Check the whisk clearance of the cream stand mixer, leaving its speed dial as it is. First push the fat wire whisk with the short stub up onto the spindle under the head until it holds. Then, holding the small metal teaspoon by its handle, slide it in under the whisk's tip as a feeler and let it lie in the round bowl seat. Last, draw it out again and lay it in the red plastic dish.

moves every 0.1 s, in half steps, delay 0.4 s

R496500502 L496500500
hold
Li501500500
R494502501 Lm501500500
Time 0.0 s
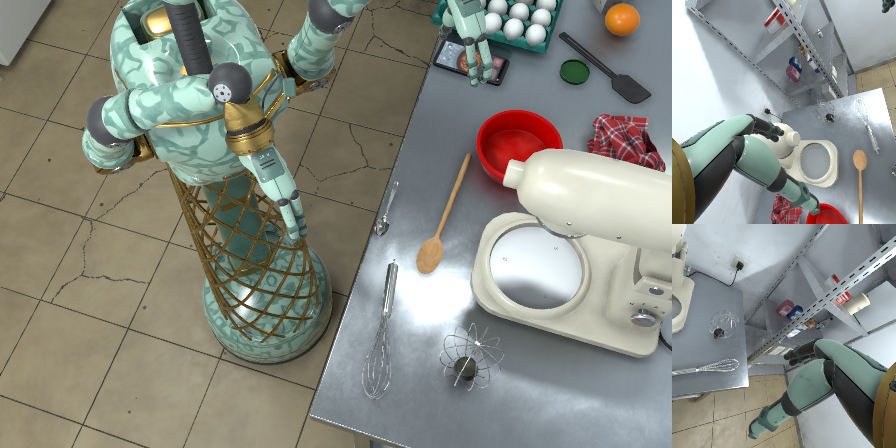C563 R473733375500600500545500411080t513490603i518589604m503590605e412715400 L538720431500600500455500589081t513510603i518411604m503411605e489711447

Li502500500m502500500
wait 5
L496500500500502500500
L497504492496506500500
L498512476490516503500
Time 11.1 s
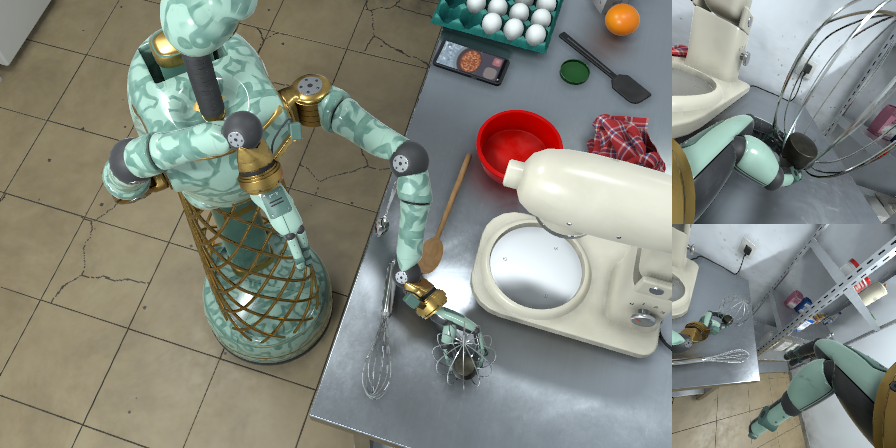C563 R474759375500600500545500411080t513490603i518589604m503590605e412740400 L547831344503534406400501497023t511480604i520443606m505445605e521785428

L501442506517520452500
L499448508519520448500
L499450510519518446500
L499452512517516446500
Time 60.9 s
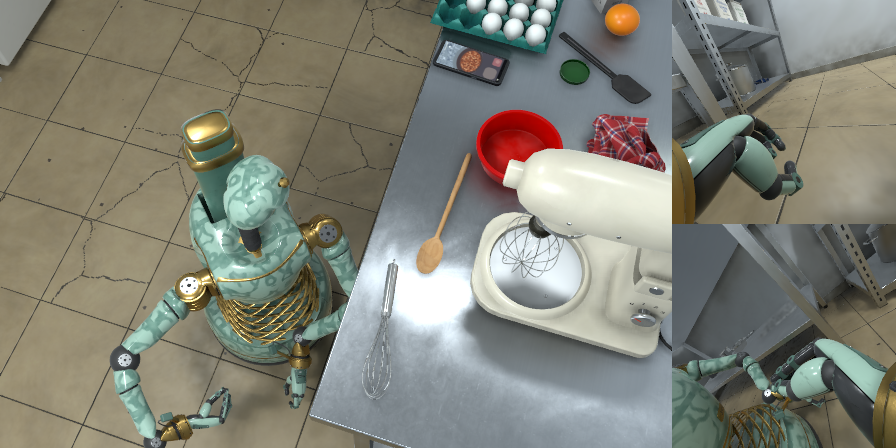C563 R413965363538505592589526462000t512535604i518542605m503541605e356937378 L452999377464587466460518590010t515477590i514445592m505463562e503974429

L590526537512480483500
L589524546510480483500
L584520556510482483500e526498536
L579516565511482485500
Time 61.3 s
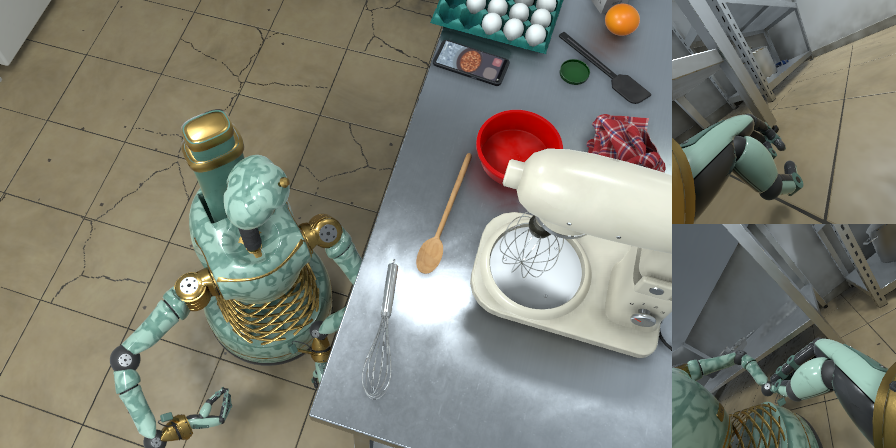C563 R413965364538505592589526462000t512535604i518542605m503541605e356938378 L474999384481593469449517585010t515477590i514445592m505463562e510973435

L575514569509482485500
L575514569509482485500
L575514571511482485500
L575516571510482483500
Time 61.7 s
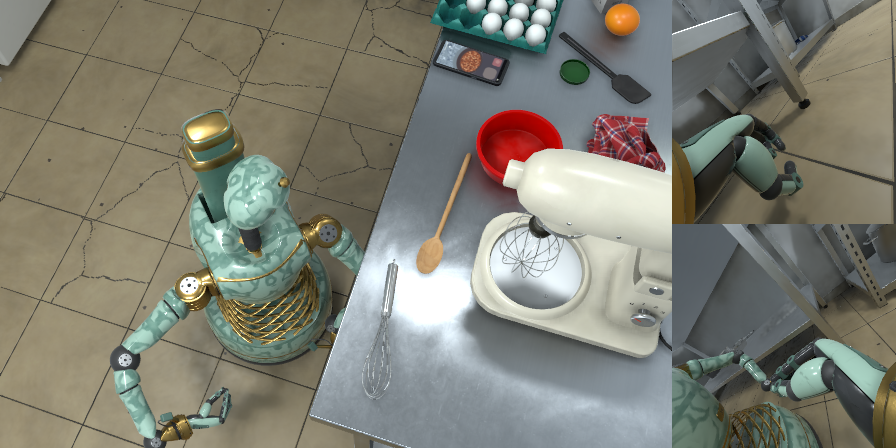C563 R413965364538505592589526462000t512535604i518542605m503541605e356938378 L494999395497597476440517578010t515477590i514445592m505463562e516971442

L575516571510482483500e512498537
L575514571511482485500
L575514569511484485500
L571514563509484485500
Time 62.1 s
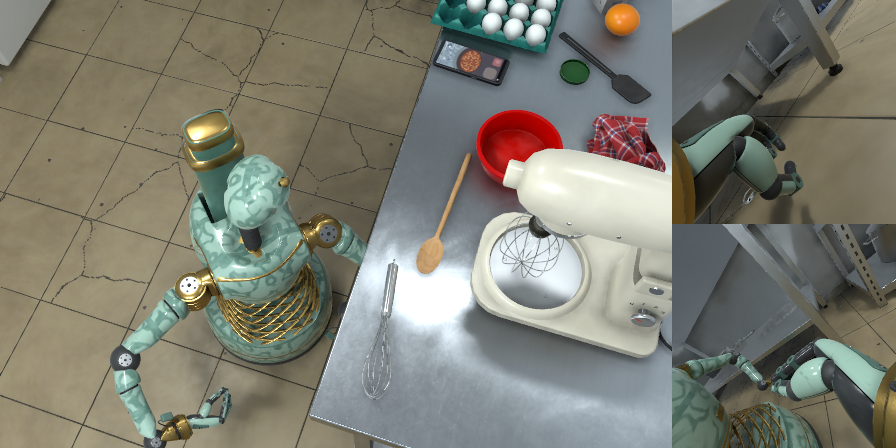C563 R413965364538505592589526462000t512535604i518542605m503541605e356938378 L511999411510598483432519571010t515477590i514445592m505463562e521970449

L553510549507486489500
L533506531505492493500
L518504516
L507502505500498498500
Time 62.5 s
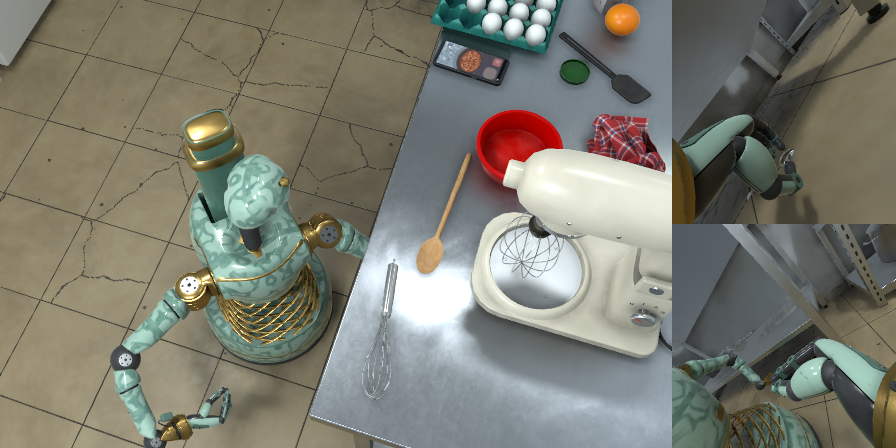C563 R413965364538505592589526462000t512535604i518542605m503541605e356937378 L528999426523597492426523563010t515477590i514445592m505463562e523970456

hold
hold
hold
hold
